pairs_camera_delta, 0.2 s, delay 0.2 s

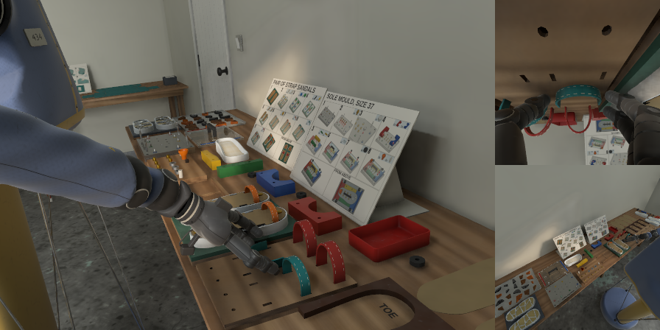R 26 181 901, 72 52 46, -31 -36 88, 96, tips 0 -60 177, 15 58 178, -15 58 178. Base. Camera 474, -9 -94 -32

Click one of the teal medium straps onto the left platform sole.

position x=+0 y=-1 z=+0 rotation rx=+0.4 ry=+0.0 rz=+0.2 grip=-8 thumb thumb_x=+0 thumb_y=+4 thumb_z=+0 index index_x=+0 index_y=-5 index_z=+0 middle middle_x=+0 middle_y=-5 middle_z=+0 | base forward=+0 left=+0 turn_left=+0.0
